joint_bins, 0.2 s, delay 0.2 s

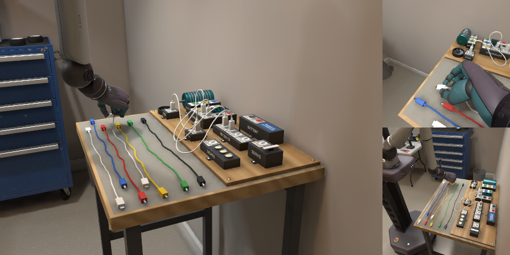R joints -4 55 11 124 -29 -44 40, 443 218 862, -7 57 -82, 99 14 1, 2, tips 15 34 123, 16 59 124, 6 44 69, -10 41 61, -21 40 56. Torso joints 751. Base. Camera 265 -842 1190, 36 87 -34, 92 -39 -2

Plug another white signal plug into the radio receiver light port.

128 128 128 128 128 128 128 4 128 127 128 128 129 128 128 128 128 128 128 128 128 128 128 128 128 128 128
